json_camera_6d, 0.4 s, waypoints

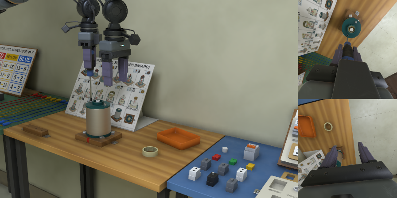R -103 -60 1052, -1 96 27, -56 22 -80, 62. L -223 -132 1285, -1 96 26, -23 25 -94, 30. Base. Camera 514, 1 -96 -27
{"right": {"position": [-0.103, -0.060, 1.052], "rotation": [0.828, 0.163, -0.536, -0.560, 0.221, -0.799], "gripper": 0.062}, "left": {"position": [-0.223, -0.132, 1.285], "rotation": [0.974, 0.069, -0.215, -0.226, 0.254, -0.940], "gripper": 0.030}, "base": [0.000, 0.000, 0.000]}

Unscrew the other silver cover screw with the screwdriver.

{"right": {"position": [-0.104, -0.060, 1.052], "rotation": [0.828, 0.163, -0.536, -0.560, 0.221, -0.798], "gripper": 0.062}, "left": {"position": [-0.224, -0.138, 1.283], "rotation": [0.731, 0.184, -0.657, -0.682, 0.188, -0.706], "gripper": 0.001}, "base": [0.000, 0.000, 0.000]}
